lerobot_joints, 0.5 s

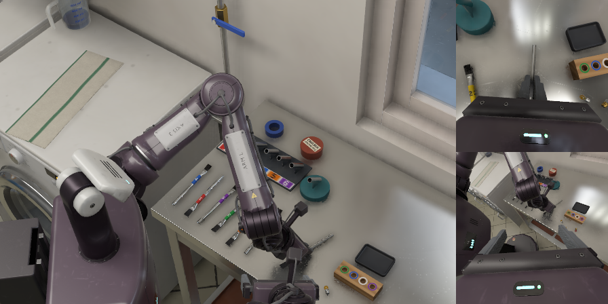R joints 109 62 -72 119 -65 47 -88, 385 -73 321, -7 74 -67, 99 -5 -16, 110. L joints 117 25 -133 120 -67 -23 28, 489 190 16, 49 26 -83, 47 -88 0, 8. Torso joints 668. Camera 310 -847 1612, 1 65 -76, 99 -9 -7
{"right_j1.pos": 109.2, "right_j2.pos": 62.4, "right_j3.pos": -72.0, "right_j4.pos": 119.0, "right_j5.pos": -64.8, "right_j6.pos": 47.4, "right_j7.pos": -88.0, "right_grip.pos": 100, "left_j1.pos": 117.3, "left_j2.pos": 25.3, "left_j3.pos": -132.9, "left_j4.pos": 119.8, "left_j5.pos": -67.5, "left_j6.pos": -23.0, "left_j7.pos": 28.1, "left_grip.pos": 7, "t1.pos": 667.9}

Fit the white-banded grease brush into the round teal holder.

{"right_j1.pos": 109.2, "right_j2.pos": 62.4, "right_j3.pos": -72.0, "right_j4.pos": 119.0, "right_j5.pos": -64.8, "right_j6.pos": 47.4, "right_j7.pos": -88.0, "right_grip.pos": 100, "left_j1.pos": 120.5, "left_j2.pos": 27.3, "left_j3.pos": -131.9, "left_j4.pos": 121.7, "left_j5.pos": -68.3, "left_j6.pos": -20.5, "left_j7.pos": 27.6, "left_grip.pos": 0, "t1.pos": 668.0}
